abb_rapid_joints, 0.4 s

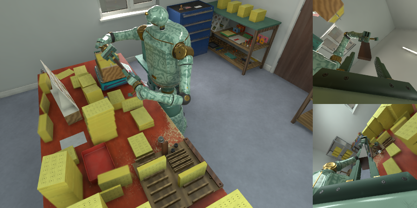R joints 76 54 -62 113 148 -52 2, 432 -63 472, 0 97 -25, 78 -16 -60, 22. L joints 33 34 -25 105 156 -67 75, 432 78 437, -4 -96 26, 62 19 76, 58. Torso joints 387. Base. Camera 927 1085 1156, -43 -59 -68, -79 62 -4
T_ROB_R: MoveAbsJ [75.6,53.7,-62.5,112.9,148.1,-52.1,1.9], vmax, fine, tool0;
T_ROB_R: g_MoveTo 22.2;
T_ROB_L: MoveAbsJ [32.7,34.1,-24.9,105.5,156.5,-66.6,74.9], vmax, fine, tool0;
T_ROB_L: g_MoveTo 58.2;
Set_torso [387.1];
Set_base [0.0,0.0,0.0];

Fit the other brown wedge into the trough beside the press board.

T_ROB_R: MoveAbsJ [75.5,61.5,-57.8,110.9,155.0,-65.1,7.3], vmax, fine, tool0;
T_ROB_R: g_MoveTo 0.0;
T_ROB_L: MoveAbsJ [33.9,41.8,-21.4,106.7,151.6,-73.9,89.2], vmax, fine, tool0;
Set_base [0.0,-0.1,0.0];
